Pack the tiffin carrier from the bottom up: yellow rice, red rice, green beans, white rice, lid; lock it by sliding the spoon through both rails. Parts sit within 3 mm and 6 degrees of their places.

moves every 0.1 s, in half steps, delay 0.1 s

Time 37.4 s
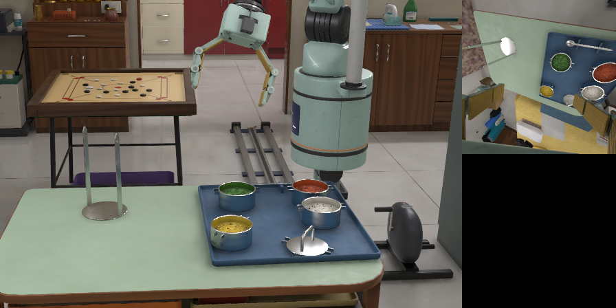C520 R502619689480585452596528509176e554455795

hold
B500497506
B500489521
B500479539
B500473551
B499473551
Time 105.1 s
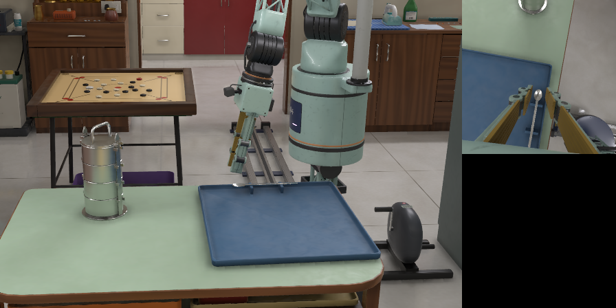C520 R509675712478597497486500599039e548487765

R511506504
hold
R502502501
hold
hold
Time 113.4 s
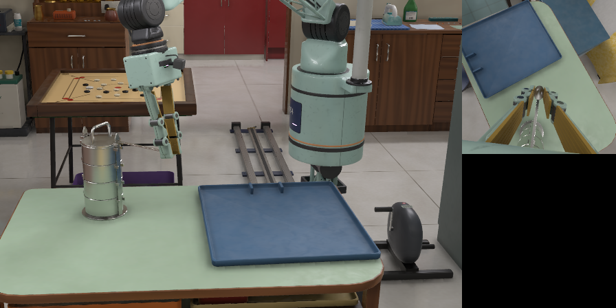C520 R465642650519597489450500413025e511526755

hold
R487500506
R474500514
R460500522
R454500528
R449500530
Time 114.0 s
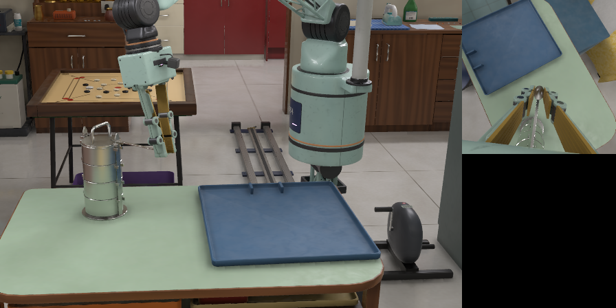C520 R461642653519598489450500413025e508526756

R449500530
R449502530
R451500529
R460500524
R470498517
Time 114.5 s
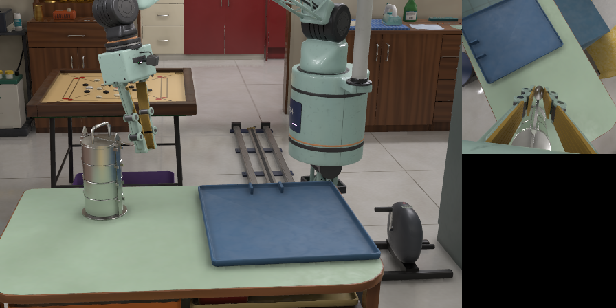C520 R448642660520597489450500413025e500528760

R484500509
R489500507
R489500507
R489500507
hold
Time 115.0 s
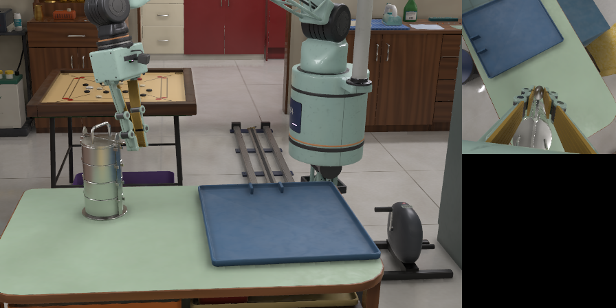C520 R442642664519597489450500413025e497529762

R497502501
hold
hold
R489498507
R478500513
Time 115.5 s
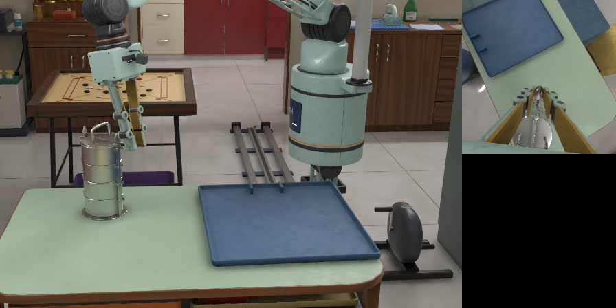C520 R441642664519597489450500413025e497530762

R476500515
R481502510
R490500505
R495500502
R497500501
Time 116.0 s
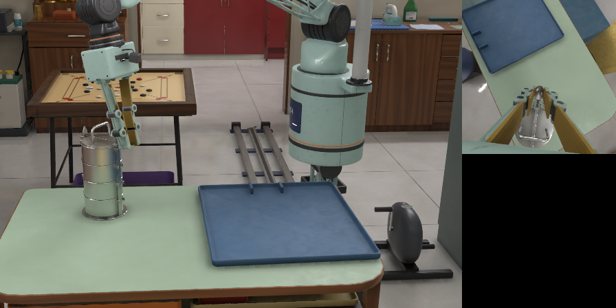C520 R437642667520597489450500413025e494531764

hold
hold
hold
R500500500500502500523
hold
R500500500500500500500
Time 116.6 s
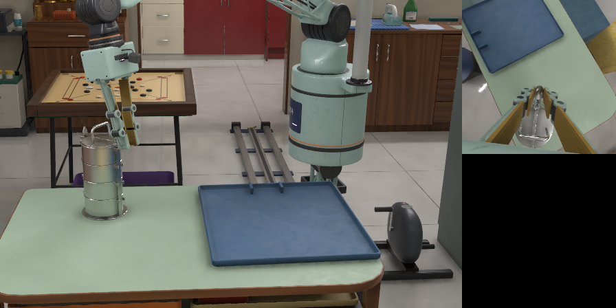C520 R437642667519597489449500414035e494531764

hold
hold
hold
R505490498
R511472493
R519448490
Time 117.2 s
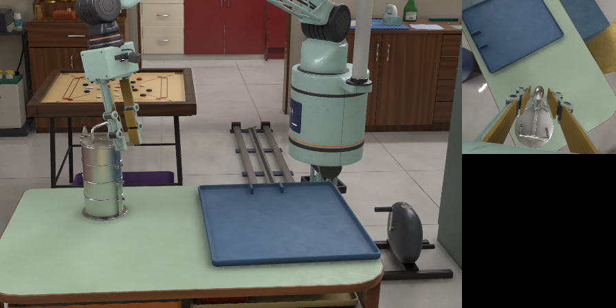C520 R437641666519597489449500414048e495530764

R519430490
R516416491
R513406494
R511406493
R511406493
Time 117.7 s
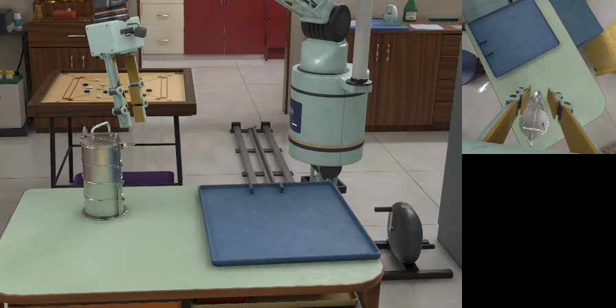C520 R441623664519598488449499414048e499523765

R508420495
R506442496
R503466499
R503486499
hold
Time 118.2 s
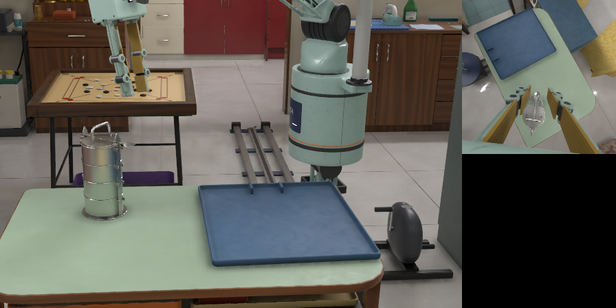C520 R443605663518598488449499414048e501520765

hold
hold
hold
hold
hold
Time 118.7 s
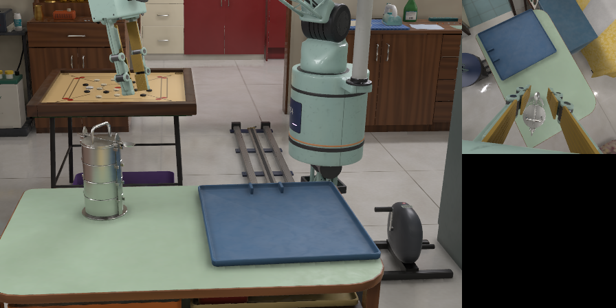C520 R443604663519597489449500414048e501521765

hold
hold
hold
hold
hold
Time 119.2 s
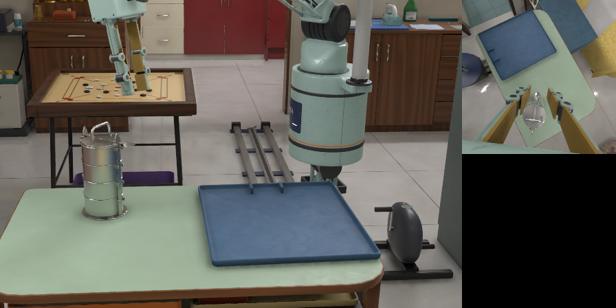C520 R443604663519597489449500414048e501521765

done
